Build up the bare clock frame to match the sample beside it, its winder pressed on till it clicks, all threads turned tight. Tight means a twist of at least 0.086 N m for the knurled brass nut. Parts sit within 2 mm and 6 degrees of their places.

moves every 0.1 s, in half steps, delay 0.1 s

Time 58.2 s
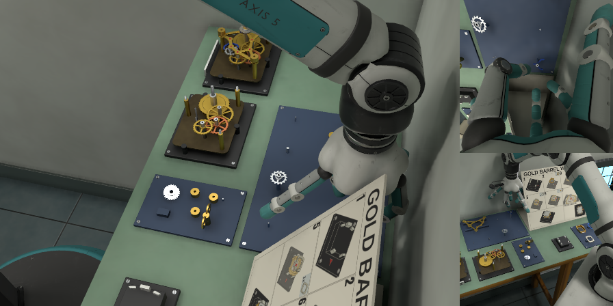C552 R535650342500600500543500410041t500471646i609464633m517523646r483523646l387463629e447537354

R498528500t500505500r503496500
R498528500t500505500m497496500r503496500l500500499
R500528502500498500500t500504498m497497498r502497498
R500528502t500514493i499500501m492489494r508490494l502501501
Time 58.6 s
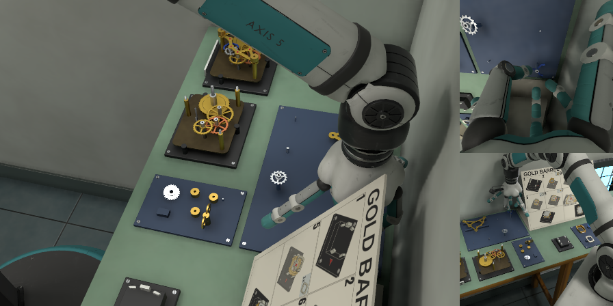C552 R535656342500600500543500410031t500477647i611464631m514519647r486519647l389464631e449541353

R498526500t500502500i502500498m499498500r501498500l497499498
R498520500t500503499i501500499m498498499r502498499l497499497
R498516500t500510494i499501501m494492495r506491495l499500499
R498510500t500497502i502499498m501502502r499501502l496499497
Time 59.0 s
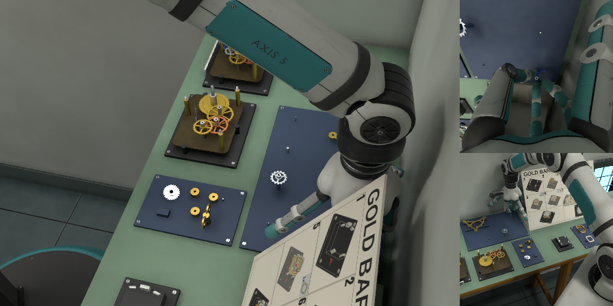C552 R535662342499600500544500410018t500483644i610464632m510514644r490514644l391464633e451544353

R498506500t500501500i502499498m499498500r501499500l497499497
Rt500491505i504499496m504506504r496506504l495498495
Rt500495503m503503502
Ri504499496r497504503l497499498
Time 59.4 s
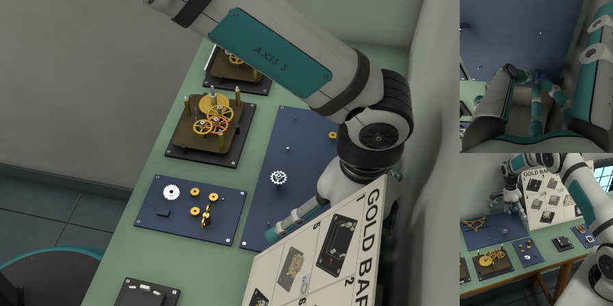C552 R535663342500600500544500410018t500483645i610464632m510514645r491513644l391464633e451544353

Rt500499501i502499498r497504503
Rl497499497
R498500500i504499496
Ri504499496r500500499
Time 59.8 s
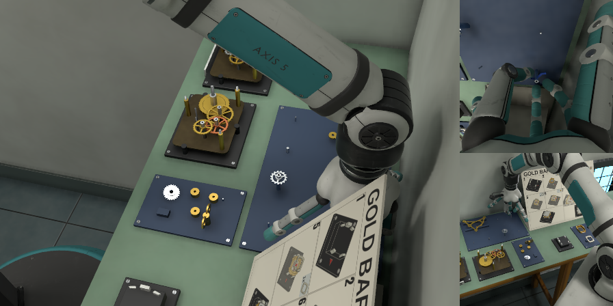C552 R535664342500600500544500410024t500480647i610464632m512516646r488517647l388463630e451544353

R496498500
hold
Rt500503500i502499498m498498500r502496500
Rt500505500m497497500
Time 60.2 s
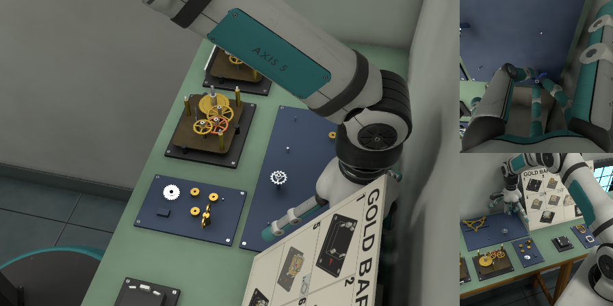C552 R535664342500600500544500410023t500481647i611464631m512515646r488516646l387463629e451544353

Rt500505500m497497500r503496500
Rt500505500m497496500r503496500
Rt500505500m497496500r503496500
Rt500504500m497496500r503496500
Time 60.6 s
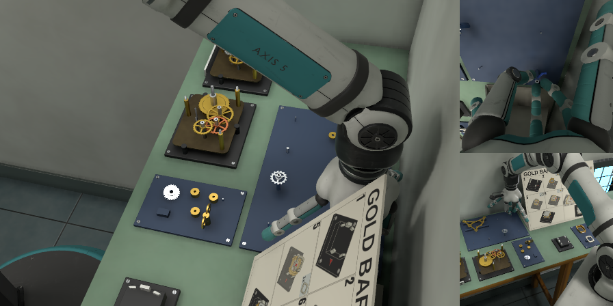C552 R535664342500600500544500410011t500487647i611464631m508511647r492511647l387463629e451544353

Rt500502499m499498499r502498499
Rt500504498i499500501m498497498r503497498l504502504
Rt500505498i496501503m497497498r503496498l506502505
Ri495502504l506502505
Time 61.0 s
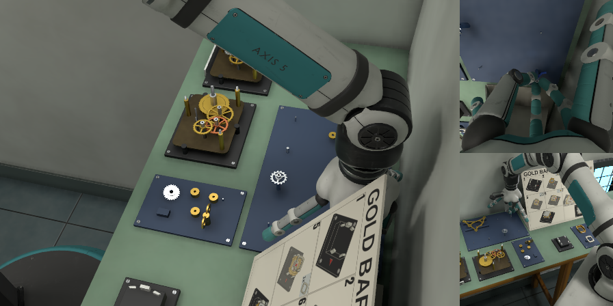C552 R535664342500600500544500410005t500491646i610464632m507509646r494508646l390464632e451544353

Ri496502504m497497498l506502505
Rt500502499i494502505m498497498r502499499l506502505
R498500500i495501504
Ri499500501l502501501
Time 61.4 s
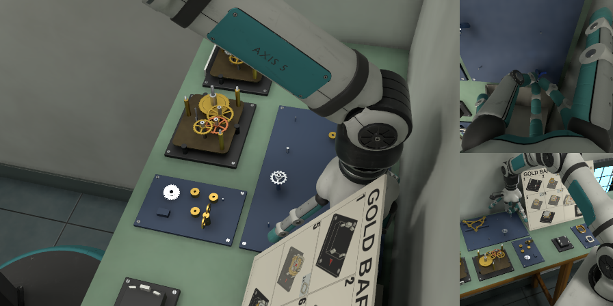C552 R535664342500600500544500410004t500491646i603466637m507509646r494508646l397467638e451544353

Rl499500499
R498500500i502499498l499500499
Ri502499498m498498499l501500500
hold
Rt500503498l501500501
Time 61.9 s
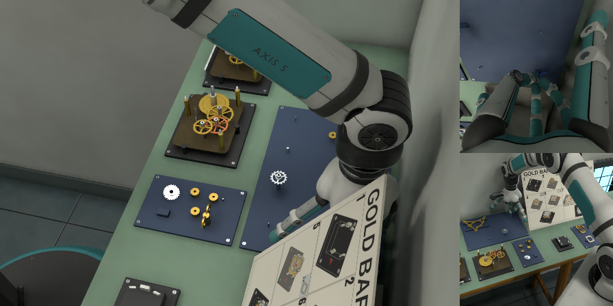C552 R535664342500600500544500410004t500491646i603466638m507509646r494508646l399467638e451544353

Ri503499498m497496498r502499499l501500501
Ri502500498l502501502
R498496500t500503498l503501502
R498490500i500501500
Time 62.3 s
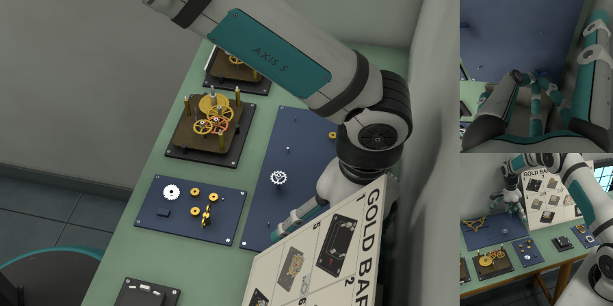C552 R535664342500600500544500410004t500491646i604466637m507509646r494508646l400468640e451544353

R498482500i496501503
R498476502i494501504l501500501
R494474506500504498500i496501502
R485476513500508500500
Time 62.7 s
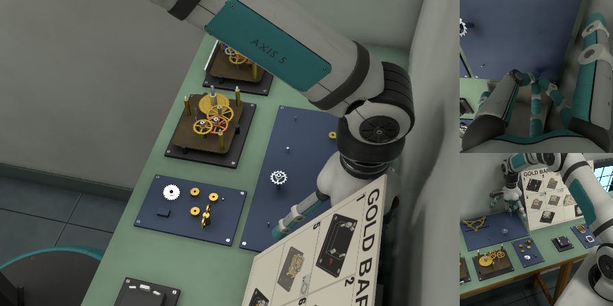C552 R535660342500600500543500410004t500491646i599468640m507509646r494508646l401468641e450541354

R468474530498520500500i498501501l499500499
R453470549498532500500
R435472566498542500500
R427476573500548500500l501500500
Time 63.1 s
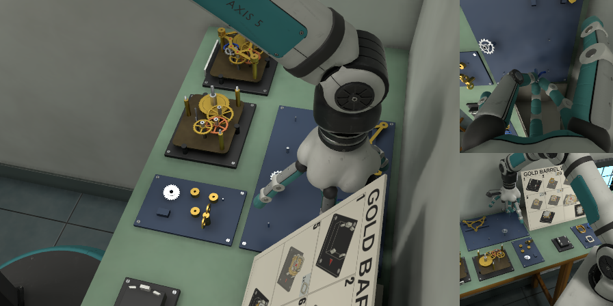C552 R525654352500600499522499402004t500491646i598468640m507509646r494508646l401468640e444530359

R425478577500550500500
R425480577498552500500
R425480577498552500500
R425478575500550500500
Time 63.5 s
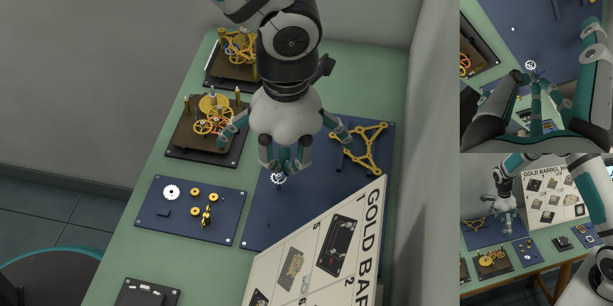C552 R509650369501600498483498401004t500491646i597468641m507509646r494508646l402468640e434518367

R425478575500550500500
R425480575500552500500
R425486577500552500500
R425492575498550498500
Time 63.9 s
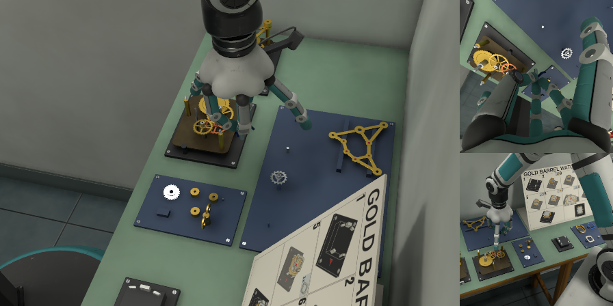C552 R492646386501600497447498415004t500491646i597468641m507509646r494508646l402468640e423509374

R427500573498550498500
R431506571500548498500
R444512556502538500500t500503499m497495497
R459514537502528500500
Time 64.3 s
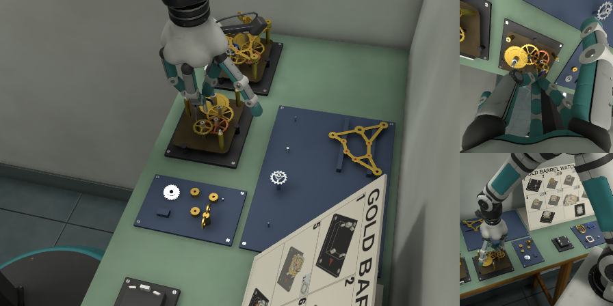C552 R478648401501600496422498438004t500491646i597468641m507509646r494508646l402468640e417506381

R479512517500516500500
R492508503
hold
hold
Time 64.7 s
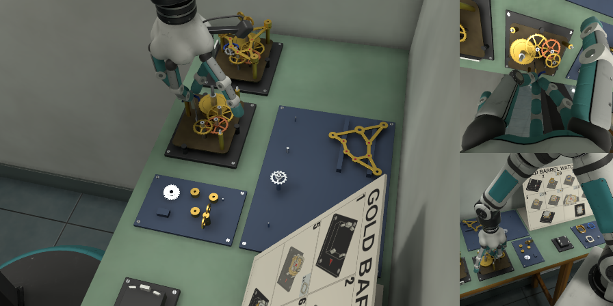C552 R475650404501600495418498443004t500491646i597468641m507508646r494508646l402468640e417507383

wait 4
R500498496
hold
Ri501500500m496496497r501500500
hold
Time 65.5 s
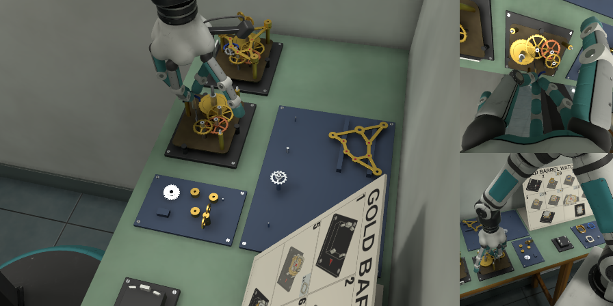C552 R476650403501600495418498443004t500491646i597468641m507508646r494508646l402468640e417507383

hold
R498498500500492500500
R498500500500486500500
R498504500500486500500i501499499m497496497l498500499
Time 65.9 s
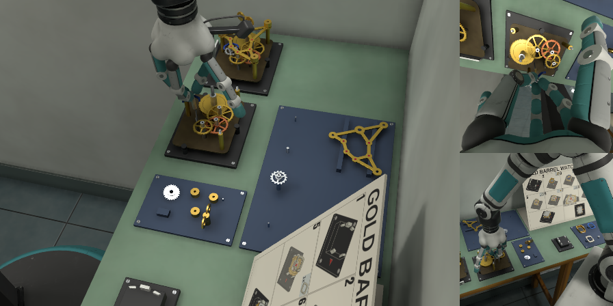C552 R475650404501600495420498440004t500491646i598468641m506509646r494508647l402468640e417507383

R498508500500492500500
R500508500502496500500
R500506498i501500499
R498502496500500500500
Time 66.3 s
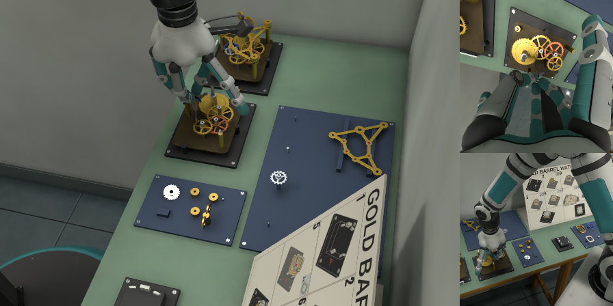C552 R476652404501600496424498436004t500491646i599467640m506509646r494508647l401468640e418508383

hold
R498498498
hold
hold
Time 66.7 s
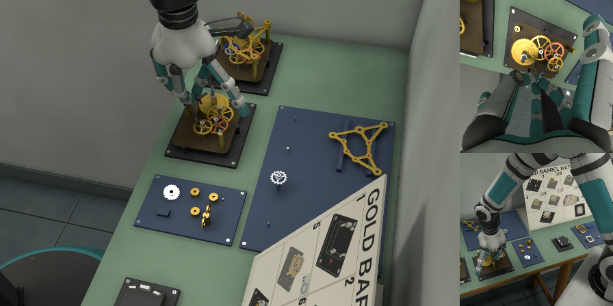C552 R476652404501600496423498436004t500491646i600468639m507509646r494508647l401468640e418508384

R498504498
R498512498502500500500i499500501
R498520498506500498500
R498522496510500495500
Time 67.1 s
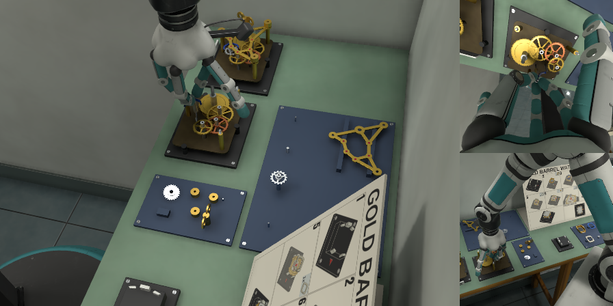C552 R476654404501600497424498436004t500491646i600468639m507509646r494508647l401468640e420509384

R496520496511500493500
R496518496508500495500
R498512496l501500500
R498508496t500503498m498497498
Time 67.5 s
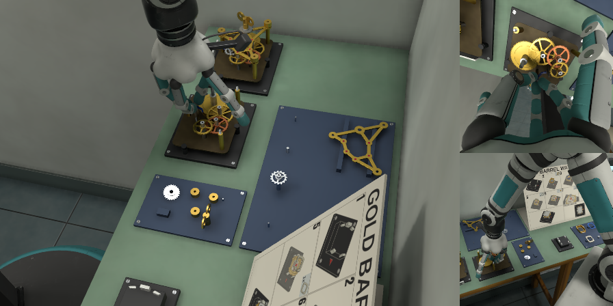C552 R476658404505600503424505436004t500490647i599468640m507508646r494508646l401468640e421510383

Rt500501500m499499500l499500500
Rt500499500m500501500r500501500l499500500
R498500498m500501500r499501500
Rm501502500r499502500
Rt500499499
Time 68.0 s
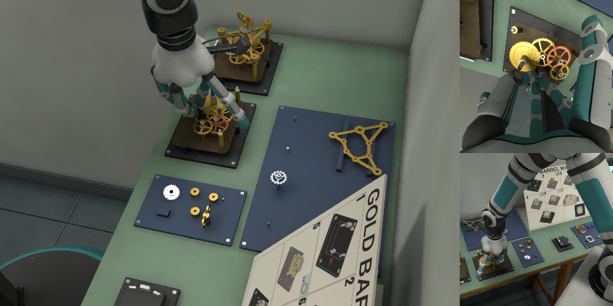C552 R475659404505600503424505436007t500488647i599468640m508509646r493508646l400468640e422510383

Rt500497499m502504500r498504500
Rt500497500r498504501
Rr499502500
Ri503499498l498499498
Rl497499498
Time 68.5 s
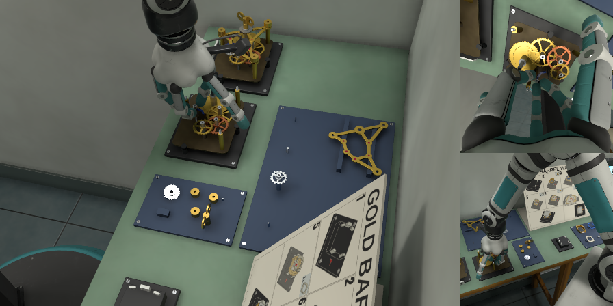C552 R475659404505600503424505436013t500486647i599468640m509512646r492511646l400468640e422510383

hold
Rm500500501
hold
R498496498i503499498l498499498
R498492498m499499500
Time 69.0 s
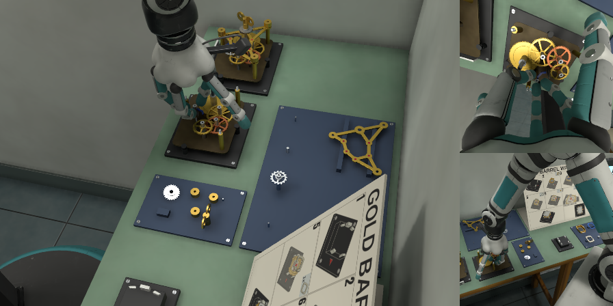C552 R475659404505600503424505436013t500485647i602467638m510512647r492511646l397467637e422510383

R498484498i505498496r499501501l495498496
R498476498i506498495l494498495
R500468498i507498494l494498495
R500464498l495498496
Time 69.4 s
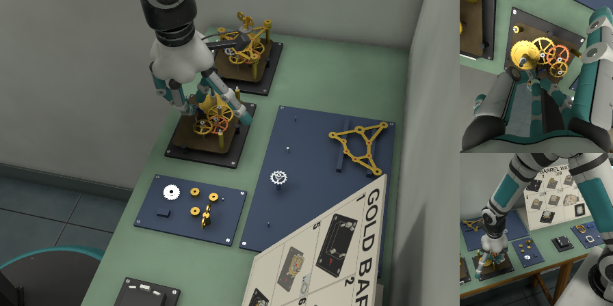C552 R475655404505600503424506436013t500485647i608465634m509511646r491512647l392465633e419507382

R498470498i504499497m500501500
R498478498l498499498
R498488498
hold
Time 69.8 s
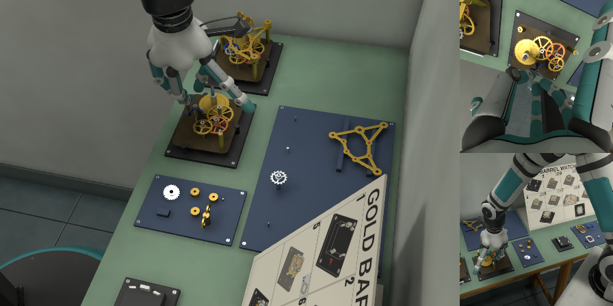C552 R475650404505600503424506436014t500485647i612464630m509512646r491512647l388463630e415505381

Ri501500498
hold
Ri503499497
Ri502499498
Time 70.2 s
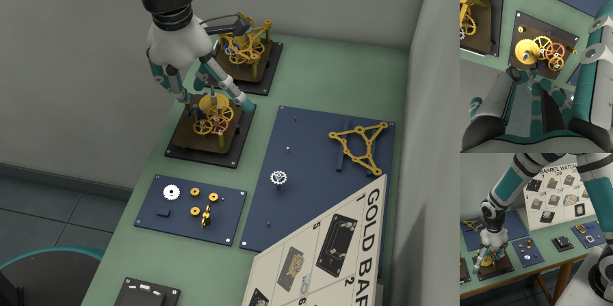C552 R475650404505600503424505436014t500485647i610464632m509512646r491512647l388463629e415505381

hold
R498506498i503499497
R498518498
R500530498
R500534498
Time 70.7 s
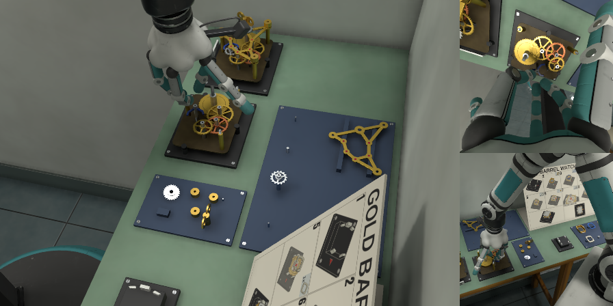C552 R475652404505600503424505436014t500485647i611464631m509512646r491512647l387463629e418507382

R498528498
R498520498502500498500
R498510498
R498506496
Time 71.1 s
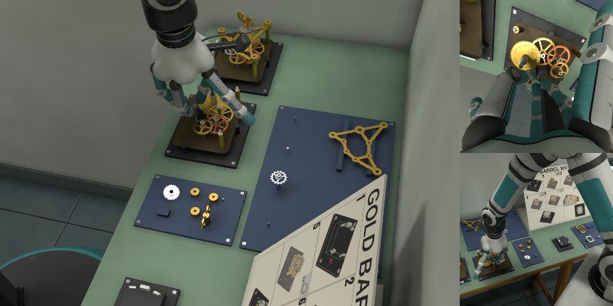C552 R475658404505600504424506436014t500485647i611464631m509512646r491512647l387463629e421510383

hold
hold
Rt500502500i502499498m499499500r501499500
Rt500505500m497496500r503496500
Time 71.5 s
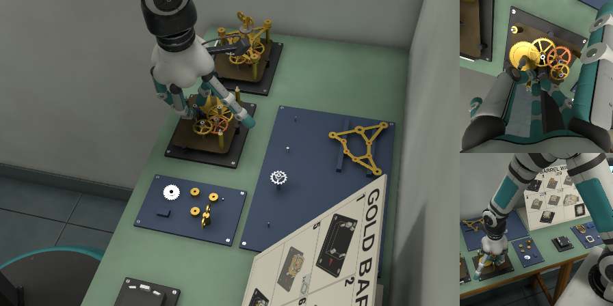C552 R475659404505600504424506436013t500486647i611464631m509512646r491512647l387463629e422510383

hold
Rt500503498i500501500m498498498r502497498l501501502
Rt500504497i497501503m498498497r503498497l504502504
R498500498500498500500t500505497i495502504m497497498r503497498l506502505
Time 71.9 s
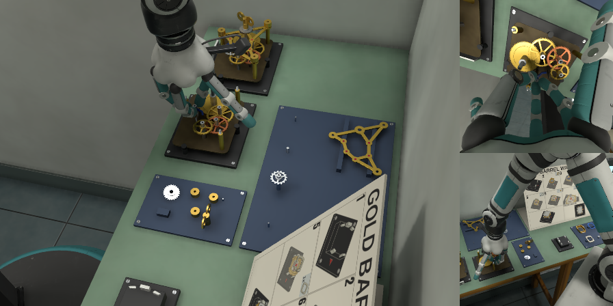C552 R475659404505600504424506436006t500489646i610464632m507509645r493508646l388464630e422510383

R498498498500494500500i496501504l506502505
R498498498500490500500t500503499m498498500r502499500l506502505
R498500498500488500500i496501503l505502504
R498500498500490500500i497501502l505501503
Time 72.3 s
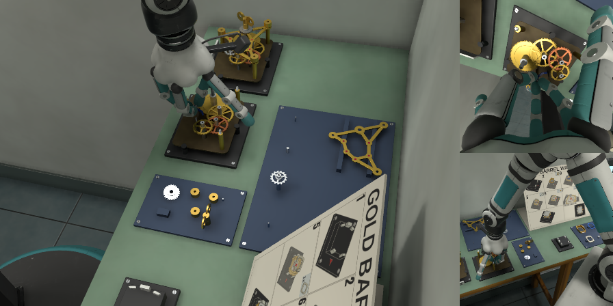C552 R475659404505600504428506431004t500490646i606466635m507508646r494507646l396466636e422510383

R498500498500494500500m498498498l503501502
Rt500504498i497501502m498497498l502500501
Rt500503498m498498498l501500501
Rt500501500i499500500m499499500r501500500l500500501
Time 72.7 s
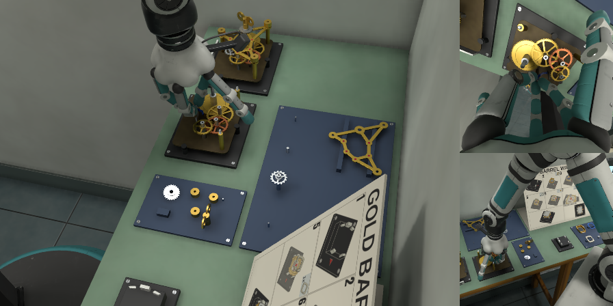C552 R475659404505600504430506429004t500490646i602467638m507508646r494507646l399467638e422510383

Rt500499500i502500499m500500501r500501500l499500500
Ri502499499m501501500r499501500
Rt500499500l498500498
Rt500499500m501502500r499502500l499500498
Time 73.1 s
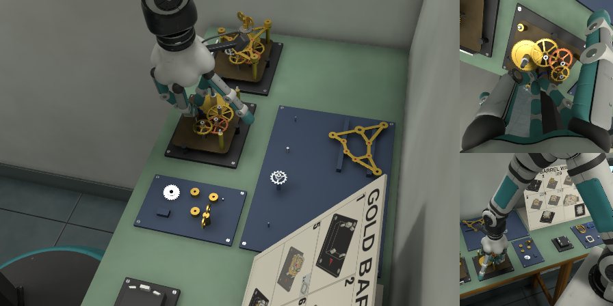C552 R475659404505600504430506429006t500488646i604466637m507509646r493507645l400468640e422510383

Rt500497500m502503500r498503500
Rl499499499
Rl496499497
R500498498i502500499r500501501l495498496
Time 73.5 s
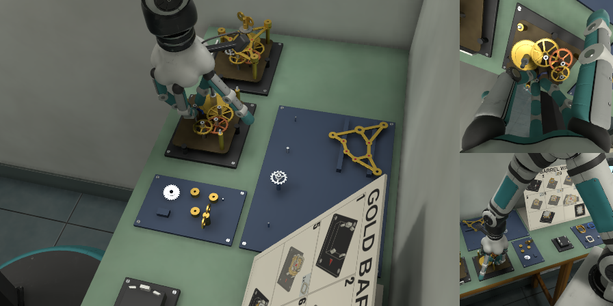C552 R475659404505600504430506429012t500486646i604466637m509511646r492509645l402468641e422510383

Ri505499496r500502501l493498495
Ri506498494m499500500l487496489
Ri506498495l488496490
Ri505498496l492497493
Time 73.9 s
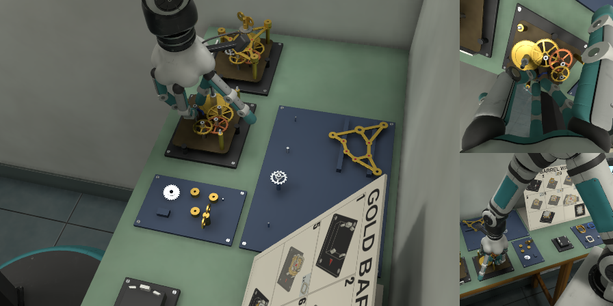C552 R475659404505600504430506429013t500486646i609464632m509512646r492511646l395466636e422510383

Rl494498495
R498494498l495498495
R498490498l497499498
R498482498l496499496
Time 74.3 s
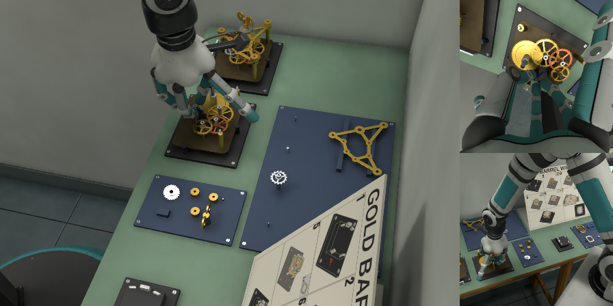C552 R475658404505600504430506429013t500485646i612463630m508512646r492511646l391465633e421509383

R498472498
R500464498i501500499l497499497
R498466496
R498472496
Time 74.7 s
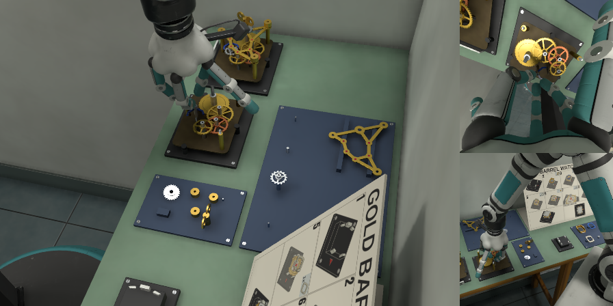C552 R475652404505600504430506429013t500485646i612463629m508512646r492511646l388464629e417506381

R498482498
hold
hold
hold
R498508498
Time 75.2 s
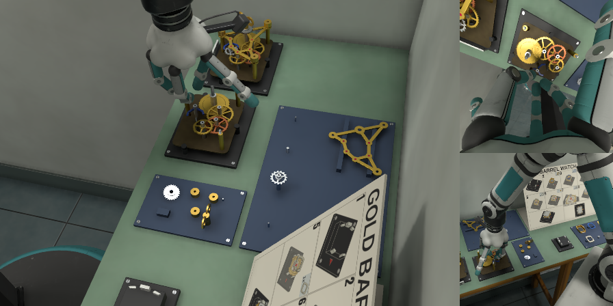C552 R475650404505600504430506429013t500485646i613463629m508512646r492511646l387463629e415505380

R498518498
R500528498
R500534498
R498530498
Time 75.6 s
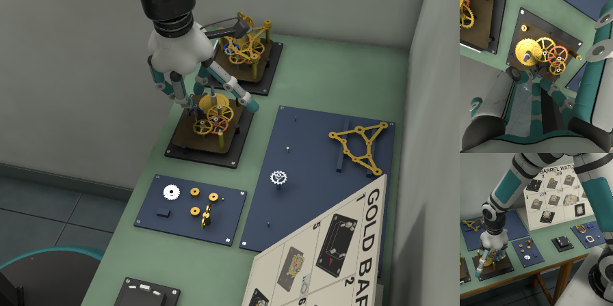C552 R475655404504600504430506429013t500486646i613463629m508512646r492511646l387463629e420508382

R498520498
R498510498
R498504498
R498502498
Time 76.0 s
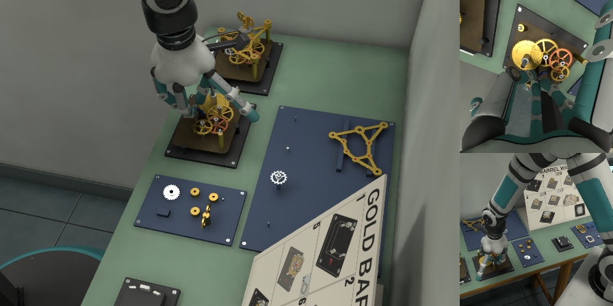C552 R475659404505600504430506429013t500485646i613463629m508512646r492511646l387463629e422510383

hold
hold
Rt500501500r501499500
Rt500505500m498497500r503497500
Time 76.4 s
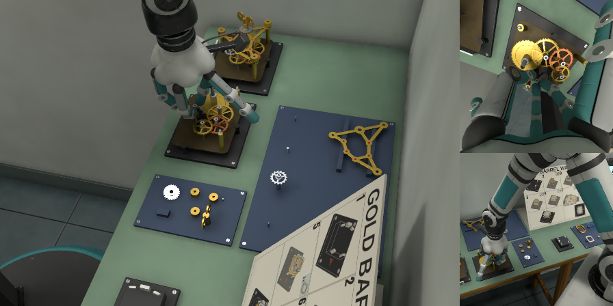C552 R475659404505600504430506429013t500486646i613463629m508512646r492511646l387463629e422510383

hold
Rt500502500m499498500r501499500
Rt500502498i498501502m499499498r501498498l502500502
Rt500503497i494502505m498499498r502498498l506502505
R498498496500498500500t500504497m497497498r503497498
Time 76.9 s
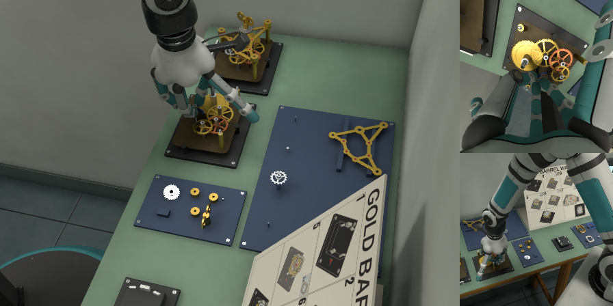C552 R475659404505600504430506429007t500489646i612464630m508509646r493508646l388463630e422510383

Ri494502505m498498499l506502505
R498498498500496500500t500502500i494502505m499499500r501499500l506502505
R498498498500494500500i494502504r501500500l506502504
R498500498500492498500i496501503l504501502
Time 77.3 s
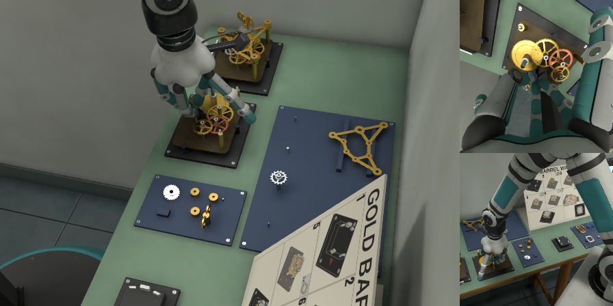C552 R475659404505600504432506427005t500490646i604466636m507509646r494507645l396466637e422510383

R498500498500492498500
R498500498500494500500
hold
hold
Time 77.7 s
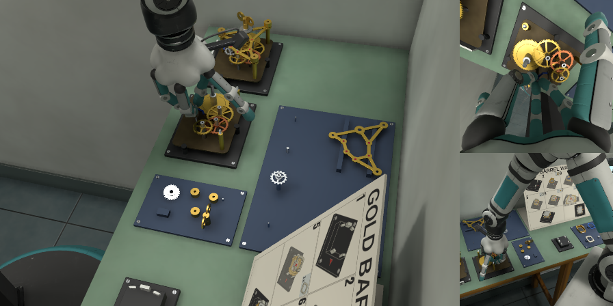C552 R475659404505600504436506424005t500490646i602467638m507509646r494507645l399467638e422510383

Rt500501500r501500500
Rt500499500m500501500r500501500
Rm501501500r499501500
Rt500499500
Rt500498500m501501500r499502500
Rt500498500m501502500r499503500
Rt500498500
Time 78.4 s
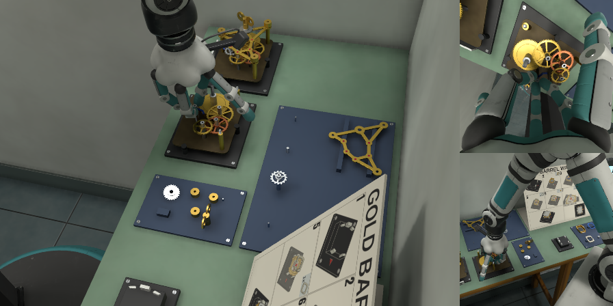C552 R475659404505600504435506424009t500488646i602467638m508510646r493508645l399467638e422510383

R500498498t500498500
Rt500499500
Ri503499498m499499500l497499498
Ri507498495m500500501r499501501l494498496
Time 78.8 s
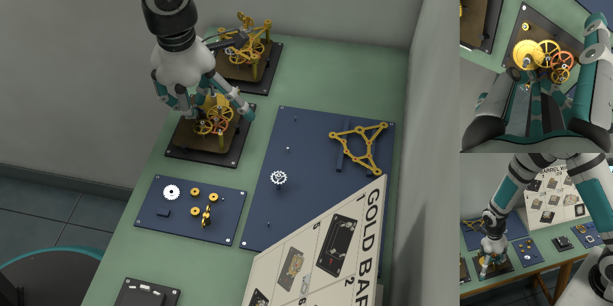C552 R475659404505600504435506424011t500486646i602467638m509511646r492510645l398467637e422510383

Rt500499500i508497493l493498495
Ri506498495r499501501l494498495
R498496498i503499497l496499497
R498492498i504499496l496499497
